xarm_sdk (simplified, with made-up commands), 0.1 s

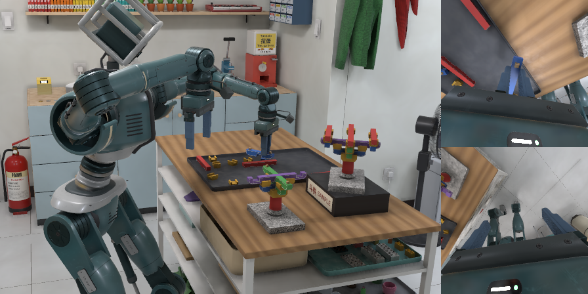R 378 -175 1143, 0 0 -100, 0 -100 0, 110. L 415 418 939, 0 0 -100, -19 -98 0, 17. Base. Camera 885 -1493 1551, -31 91 -29, 95 33 2
right.set_servo_cartesian([377.8, -174.8, 1142.8, 180.0, -0.1, 0.0])
right.set_gripper_position(850)
left.set_servo_cartesian([415.3, 418.2, 938.9, -179.9, 0.1, -11.0])
left.set_gripper_position(134)
base.move(0.0, 0.0, 0.0)

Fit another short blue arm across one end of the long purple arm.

right.set_servo_cartesian([377.9, -175.0, 1142.7, 180.0, 0.0, 0.0])
left.set_servo_cartesian([445.2, 377.0, 950.9, -180.3, -0.2, -18.0])
left.set_gripper_position(104)
